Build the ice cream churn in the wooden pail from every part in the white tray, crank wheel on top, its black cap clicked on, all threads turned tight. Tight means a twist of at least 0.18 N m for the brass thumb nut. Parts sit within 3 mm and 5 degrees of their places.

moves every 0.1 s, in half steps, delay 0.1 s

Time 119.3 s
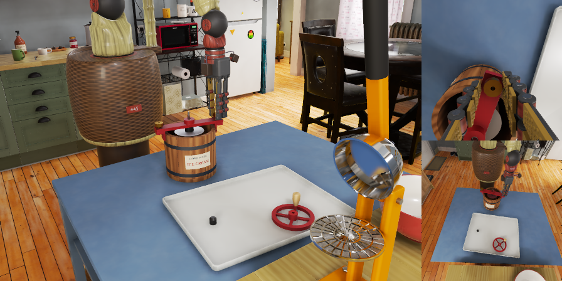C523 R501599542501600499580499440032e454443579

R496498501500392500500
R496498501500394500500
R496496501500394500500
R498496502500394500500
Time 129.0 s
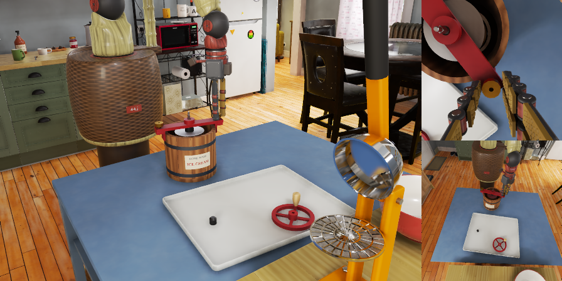C523 R501600542500600500503500600032e455444579

R498496502500390500500
R498496502500390500500
R496496501500392500500
R496496499500394500500
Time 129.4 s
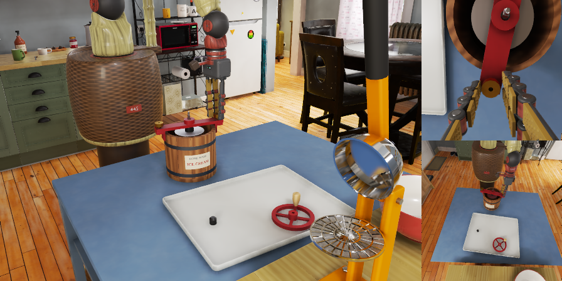C523 R501600542500600500429500570032e455444579

R498496500500412500500
R498496502500434500500
R498496502500464500500
R498496502500488500500
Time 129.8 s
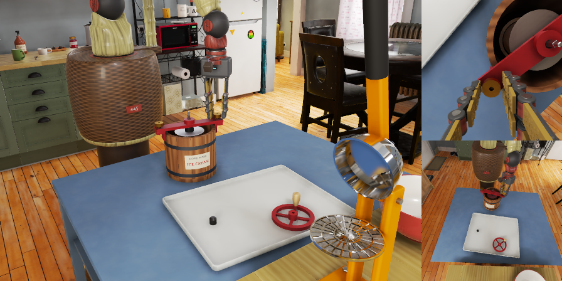C523 R501600542499600499402500517032e455444579

hold
hold
R496498499
R496498499500500498487
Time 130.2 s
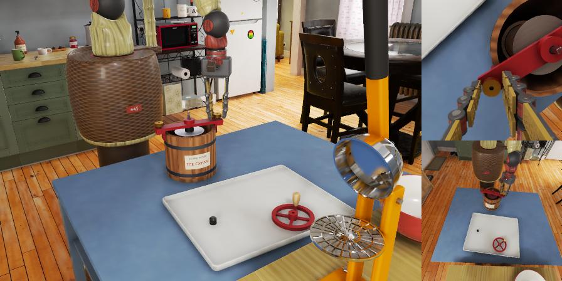C523 R501600542499600499401499517032e455444579

R496496499
hold
hold
hold
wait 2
